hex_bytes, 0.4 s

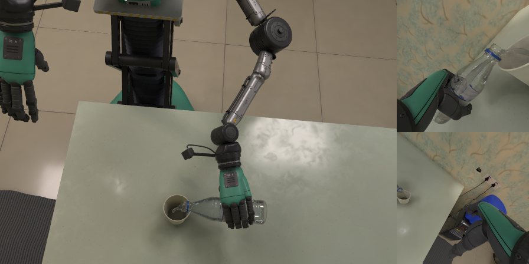R -278 722 439, 0 100 0, -7 0 -100, 96, tips 15 -12 123, 21 106 124, 4 106 125, -13 107 122, -28 104 102. L 156 1048 269, 25 81 -53, 3 54 84, 29, tips 16 -17 123, 21 -63 125, 4 -60 126, -12 -71 121, -28 -76 109. Camera 1122, 6 89 44, 100 -6 0

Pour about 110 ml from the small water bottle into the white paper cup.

8008008008008008000008008008008008008008008008008008008008008008007E17D27C382075D85DDA18008008007FD8137FC800800800800800800800800800
